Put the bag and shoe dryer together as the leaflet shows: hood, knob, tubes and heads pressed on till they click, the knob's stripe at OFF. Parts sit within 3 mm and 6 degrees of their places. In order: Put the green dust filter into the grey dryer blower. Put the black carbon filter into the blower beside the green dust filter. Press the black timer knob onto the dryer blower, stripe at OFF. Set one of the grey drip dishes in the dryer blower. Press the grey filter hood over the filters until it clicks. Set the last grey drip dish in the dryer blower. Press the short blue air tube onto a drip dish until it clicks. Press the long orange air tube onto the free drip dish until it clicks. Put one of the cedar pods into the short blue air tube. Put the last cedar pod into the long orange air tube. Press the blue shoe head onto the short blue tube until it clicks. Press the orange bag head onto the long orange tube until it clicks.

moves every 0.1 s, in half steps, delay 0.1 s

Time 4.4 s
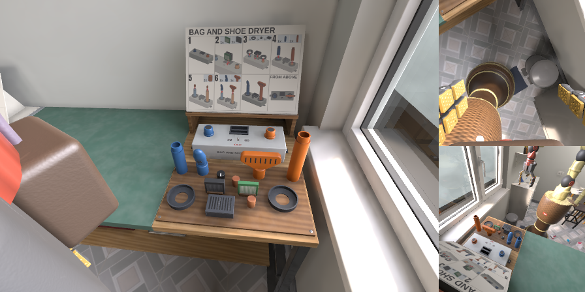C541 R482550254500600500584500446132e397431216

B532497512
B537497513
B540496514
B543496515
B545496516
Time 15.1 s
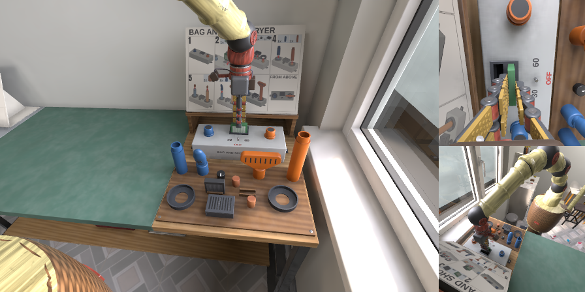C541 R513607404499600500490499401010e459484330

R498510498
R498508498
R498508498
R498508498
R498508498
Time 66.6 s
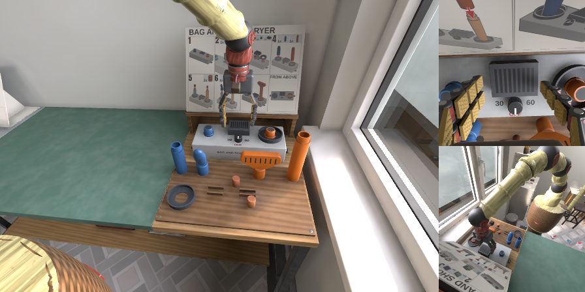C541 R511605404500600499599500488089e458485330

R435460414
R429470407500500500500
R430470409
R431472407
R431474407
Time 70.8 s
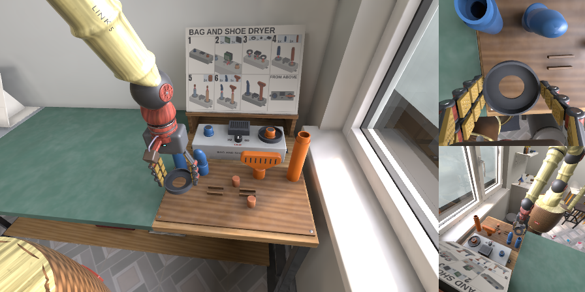C541 R466611348501600501599499486084e436455301

R517390548500506500500
R519402559500506500500
R523420572500508500500
R529456591498512502500
R535490605500514500500
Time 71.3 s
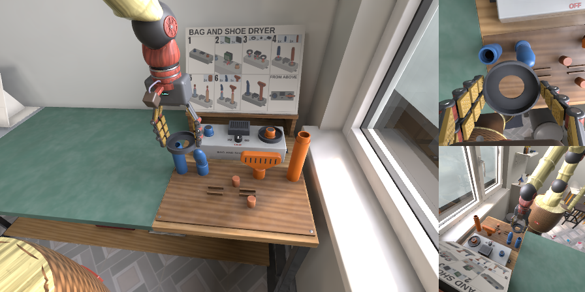C541 R471588363501600500598499480084e431446296

R536524607500514500500
R535538603502512498500
R534548598502512498500
R532546598504512499500
R531546592504512499500
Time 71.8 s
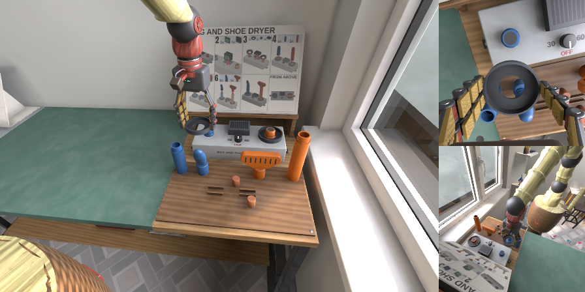C541 R480596389501600498595499469084e438459315

R527542581504510499500
R518534552
R509526526502502498500
R503512507
hold
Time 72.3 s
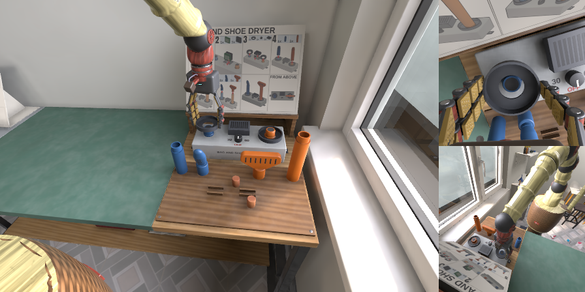C541 R485605404501600499593499463084e444473328

hold
hold
hold
hold
hold
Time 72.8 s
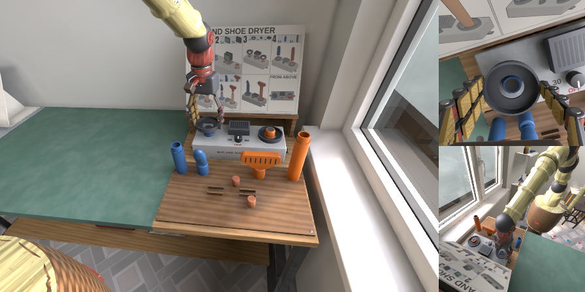C541 R485606404501600499593499463084e444474329

R503496496
hold
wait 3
R498498498
R498502498
R498504498
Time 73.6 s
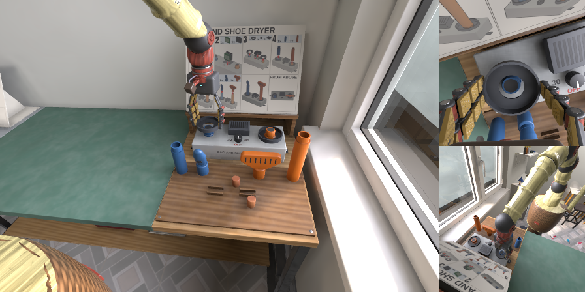C541 R485606404501600499593499463084e444474329

R498504498
R500504498
R501506496
R501508496
R500508498
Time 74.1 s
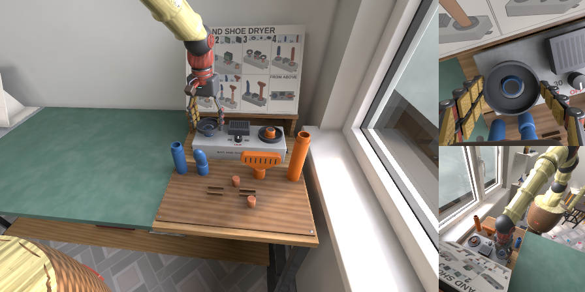C541 R485608404501600499593499463084e444475329

R500508498
R500508498
R499510496
R499508496
R500508498
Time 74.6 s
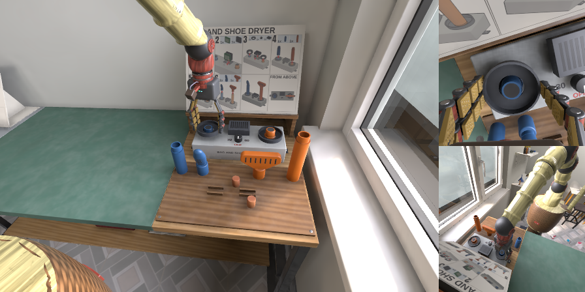C541 R485611404501600499593499463084e445477330

R500506498
R500508498
R500508498
R501508496
R501506496
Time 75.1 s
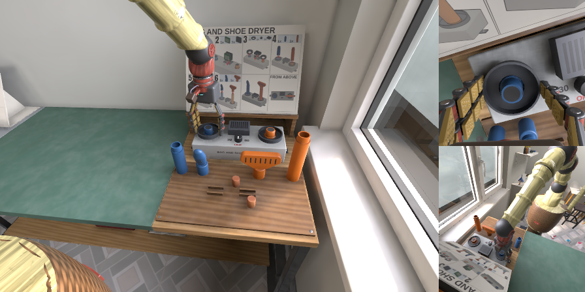C541 R485614404501600499593499463084e445479331

hold
hold
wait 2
R498498498500500500511
hold
hold
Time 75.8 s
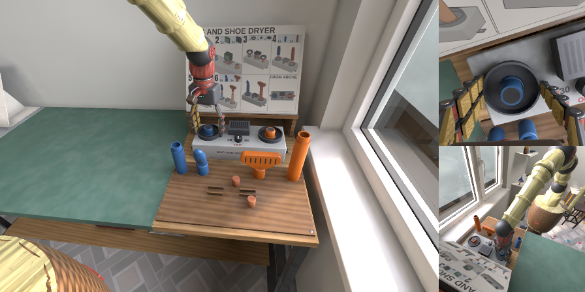C541 R485615404501600500593499463084e445479331

hold
hold
hold
R500490498
R500478498
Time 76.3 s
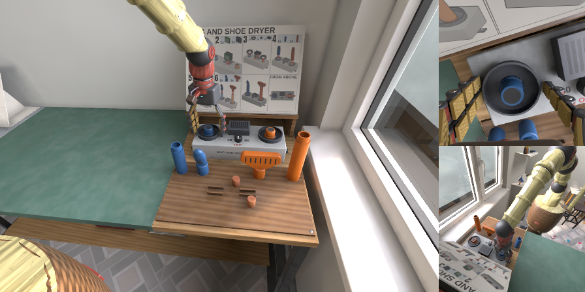C541 R485615404501600499593499463095e445479331

R496456491502498500467
R484434477502492500500
R470426455500480500500
R452434432500468500500
R439448415498462502500
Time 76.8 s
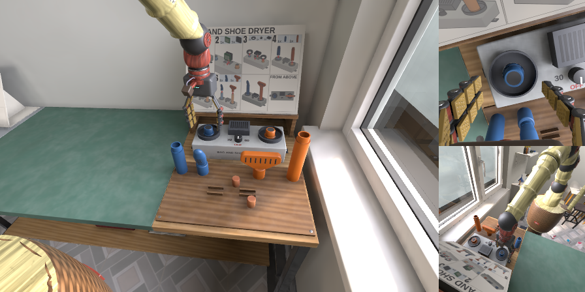C541 R482604400501600501595499469090e442470325

R434454410498458502500
R438466412498460502500
R442478419498462502500
R452490434498468502500
R466494455498478502500
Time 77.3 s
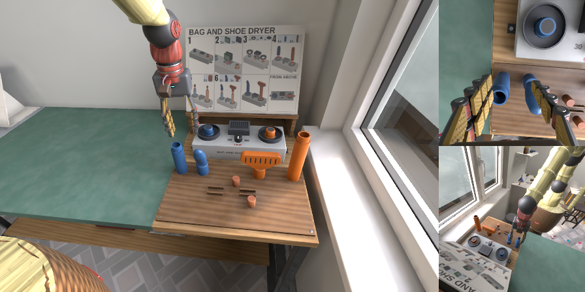C541 R466594379501600501600499503062e431453309

R483496472498488502500
hold
hold
hold
R500508498
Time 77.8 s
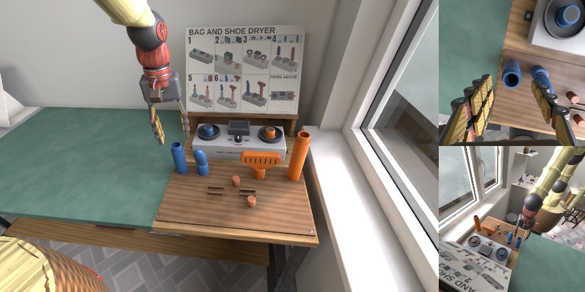C541 R461594373501600500599499514062e429450305

R500520498
R501540496
R500552498
R499562496
R500560498
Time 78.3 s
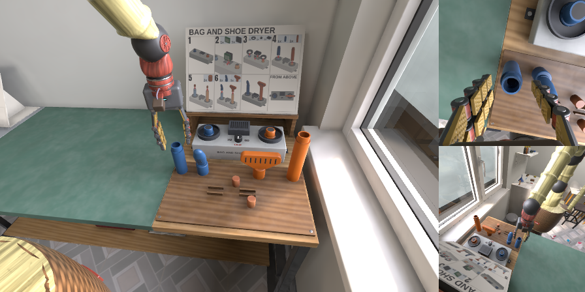C541 R461601373500600499599500514062e431454309

R501548496
R501530496502500500466
R501514496
R501504496
hold
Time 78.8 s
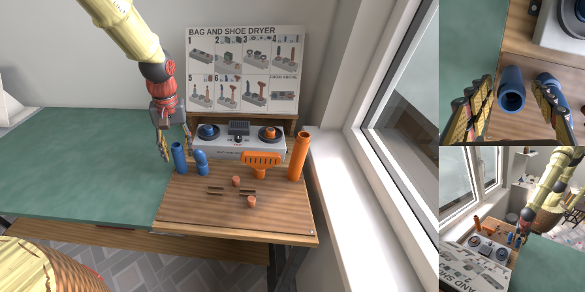C541 R461613373500600500599500514062e433460314

hold
hold
hold
hold
hold
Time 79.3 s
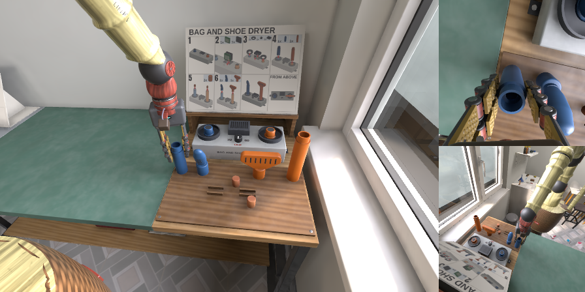C541 R461613373500600500599500514038e433460314

hold
R500486498
R500472500
R505448505
R512430513
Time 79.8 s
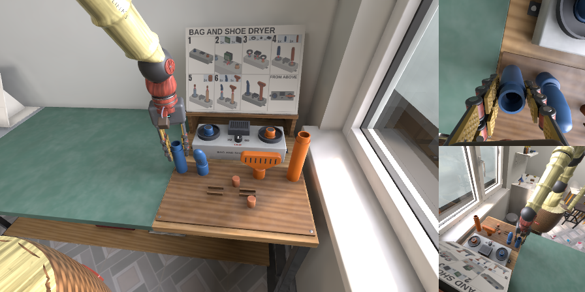C541 R461611373500600500599500514038e433459313

R526420532
R541422551
R552430565
R555440572
R557450574500500500500
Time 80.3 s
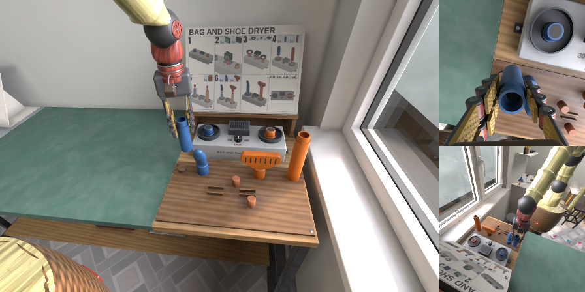C541 R469593383500600500599500514038e433455311

R558460577
R556478570
R549496561
R533512539
R517514520
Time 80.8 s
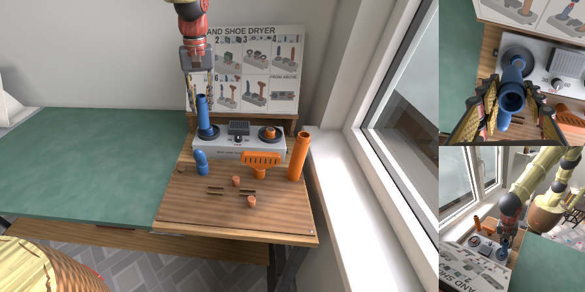C541 R483586401499600499599501514038e440463321

R504508503
R498500498
hold
hold
hold
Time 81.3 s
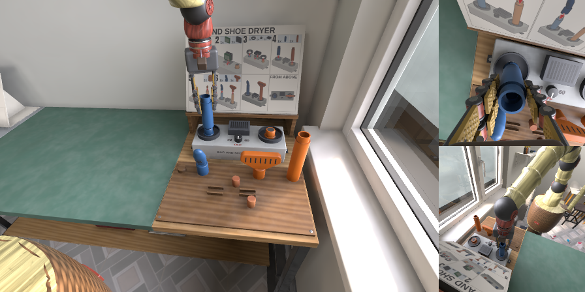C541 R485588404500600500599500514038e442466323

hold
hold
hold
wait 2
R499500496
R499502496
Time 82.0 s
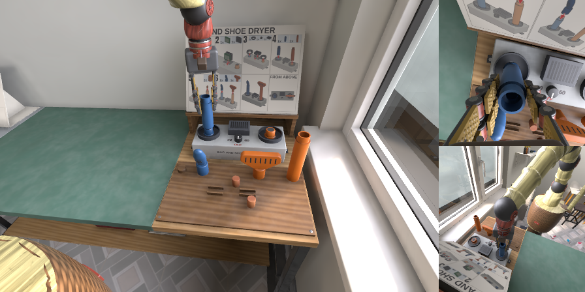C541 R485588404500600500599500514038e442466323

R499504496
R500504498
R500506498
R500506498
R500506498
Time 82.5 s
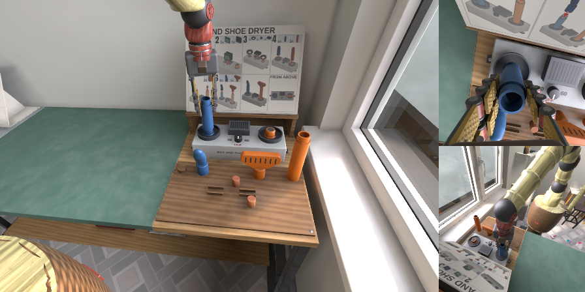C541 R485591404500600500599500514038e442467324

R500506498
R500506498
R499506496
R499506496
R500506498
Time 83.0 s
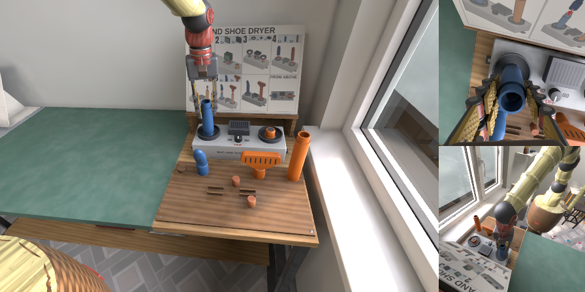C541 R485593404500600500599500514038e442468325

R500506498
R500508498
R499506496
R499506496
R499506496
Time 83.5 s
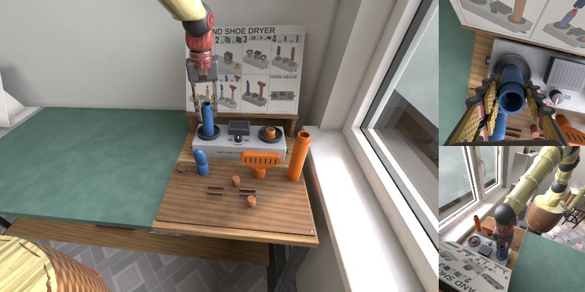C541 R485595404500600500599500514038e443469325

R501510496
R501514496
R499518496
R499522496
R500498498
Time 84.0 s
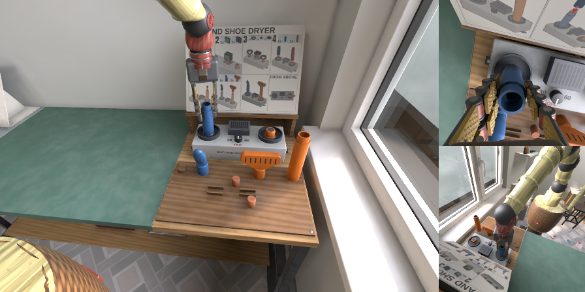C541 R485596404500600500599500514038e443469326

hold
hold
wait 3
R500492498
R500490498
hold
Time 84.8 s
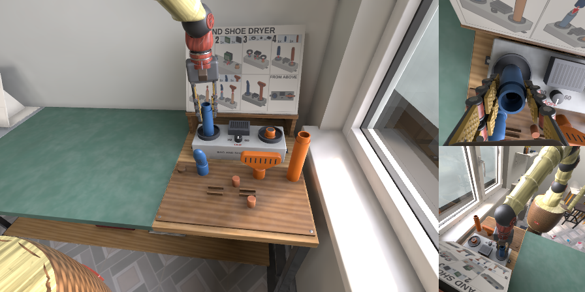C541 R485596404500600500599500514038e443469325

hold
R499496496
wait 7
R500496498500500500512
hold
hold
hold
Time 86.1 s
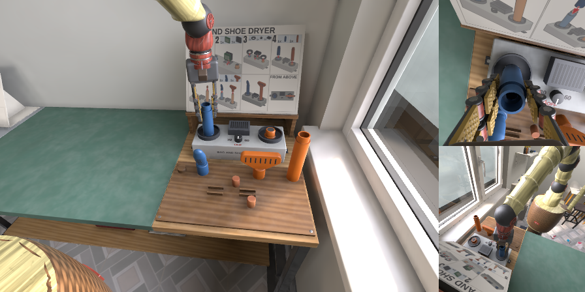C541 R485596404500600500599500514038e442469325

hold
hold
R501494496
R501480496
R501460496500500500513
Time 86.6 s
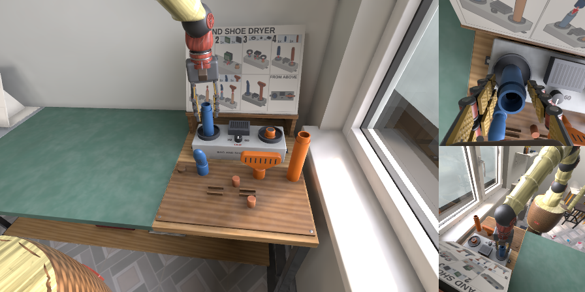C541 R485596404500600500599500514050e442469325

R507434493
R519418487
R542420474
R563438459
R583466449
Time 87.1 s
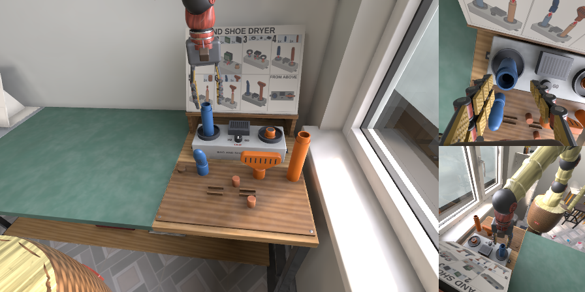C541 R489580402501600500599499514062e442462320

R595488443
R599502440
R599502440
R597500440
R595500439
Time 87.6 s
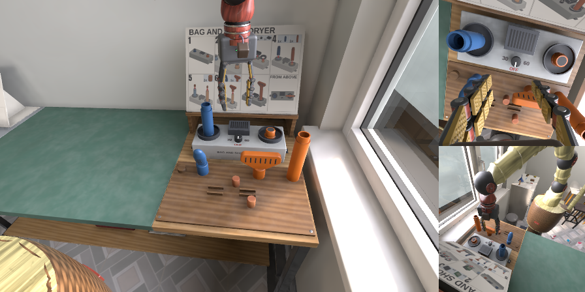C541 R512577388500600500599500514063e452462313

R595500439
R595500441500500498500
R595500441
R593500443
R586500445
